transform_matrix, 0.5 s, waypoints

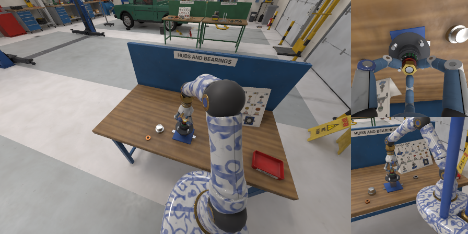R 522 125 159, 0 0 -100, 80 61 0, 36, tips 0 -26 132, 23 13 132, -22 13 132. Base. Camera 19 156 760, 67 4 -75, 6 -100 0
matrix: -0.606 0.796 0.003 0.522 0.796 0.606 0.001 0.125 -0.001 0.003 -1.000 0.159; gripper: 0.036; thumb: 0.000 -0.026 0.132; index: 0.023 0.013 0.132; middle: -0.022 0.013 0.132
base: 0.000 0.000 0.000

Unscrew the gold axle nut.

matrix: 0.471 0.882 0.003 0.522 0.882 -0.471 0.003 0.124 0.004 0.001 -1.000 0.158; index: 0.022 0.013 0.132
